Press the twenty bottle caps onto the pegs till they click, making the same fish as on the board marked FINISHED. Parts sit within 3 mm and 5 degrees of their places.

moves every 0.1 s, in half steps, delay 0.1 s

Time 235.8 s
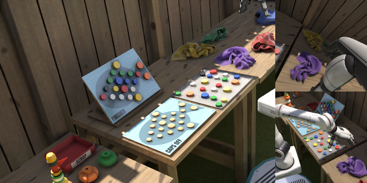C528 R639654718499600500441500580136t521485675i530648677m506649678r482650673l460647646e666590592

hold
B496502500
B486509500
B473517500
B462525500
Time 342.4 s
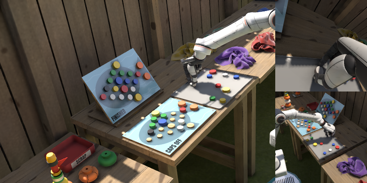C528 R542729677500600500469500595011t521543676i522589678m509562600r486557589l470556580e634621592

R489462473500492500500m500500496r500501496l500501497
R476472446500486500500m500500496r500501496l500501497
R467480423500482500500m500500496r499501496l500501497
R462482412500478500500m500500496r499501497l500501497
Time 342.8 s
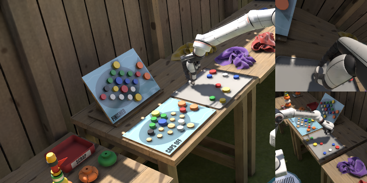C528 R540722672500600500464500593011t521543676i522589678m509563595r486557584l470558576e636619589

R461482406500476500500
R461486406499476498500m500501497r500502498l500501498
R461488406497476499500
R459490404498476501500
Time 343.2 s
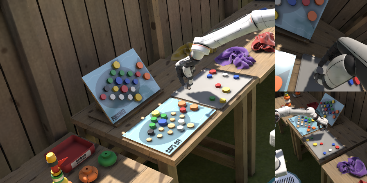C528 R531719652500600501449499586011t521543676i522589678m509563591r486558581l469559573e638617583

R461492406498476501500r499502499
R459494407498476501500
R458492405498476501500
R459494404498476501500
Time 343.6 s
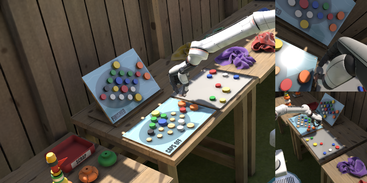C528 R521718632500600501434499575011t521543676i522589678m509564589r486560580l469559572e638617578

R461494406496476501500
R459496404496476501500
R459498407498476501500
R458500405498476501500
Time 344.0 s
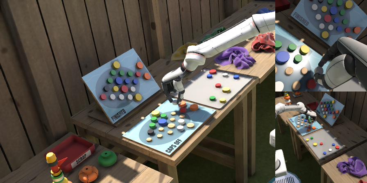C528 R512717611500600501422500562011t521543676i522589678m509564589r485561580l469559572e636617574

R459500407498476501500
R461500406498476501500
R459500404497476502500
R459502407497476502500
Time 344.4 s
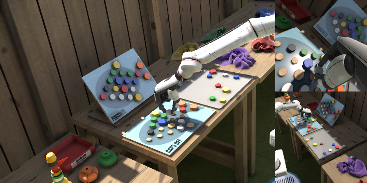C528 R503717591501600501412500547011t521543676i522589678m509564589r485561580l469559572e632619571

R459504407498476501500
R461506410498478501500
R466506421498480501500
R476506444497486502500
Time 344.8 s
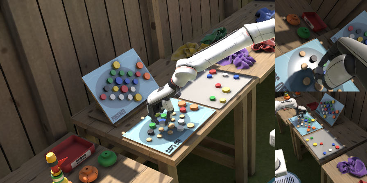C528 R494718571501600501405500531011t521543676i522589678m509564589r485561580l469559572e625622567

R488502472497492502500
hold
R501498502
hold
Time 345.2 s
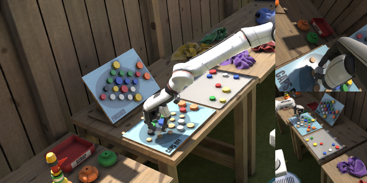C528 R490719563500600500403500524011t521543676i522589678m509564589r485561580l469559572e622624565

hold
hold
R502498503
hold
hold
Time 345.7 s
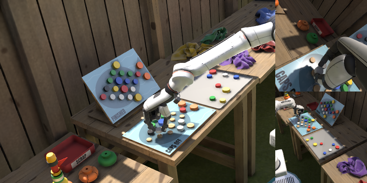C528 R490719563500600500403500524011t521543676i522589678m509564589r485561580l469559572e622624565

R503498501
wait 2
R502514499
R502530496
R502536496
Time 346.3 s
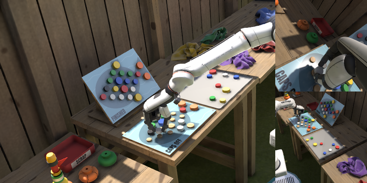C528 R490723563500600500403500524011t521543676i522589678m509564589r485561580l469559572e621624565

R502528499
R501516502
hold
R503500501
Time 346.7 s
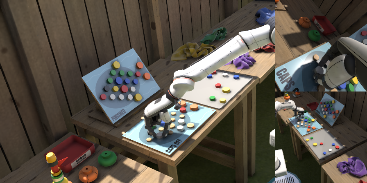C528 R490727563500600500403500524011t521543676i522589678m509564589r485561580l469559572e620625565

hold
Rt500509498i501492498
R503498501t500503499i500497499
Rt500499500i500501500
Rt500499500i500501500
Rt500498500i500502500
Rt500498500i500502500
R503494501t500496500i500504500
R503478501
R504464502500502500500i500503500m500498504r500499502l501498503
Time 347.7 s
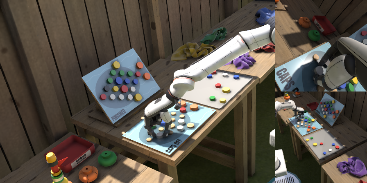C528 R490726563500600500403500524018t521539676i522593678m509564589r485561580l469559572e620625565

R519468514500512500500m500498510r501499505l500499505
R537480526500522500500m500498511r501495507l500497508
R552486537500532500500m500500506r501498508l500498507
R561488543500538500500i499500500m500500503r499500506l500500504
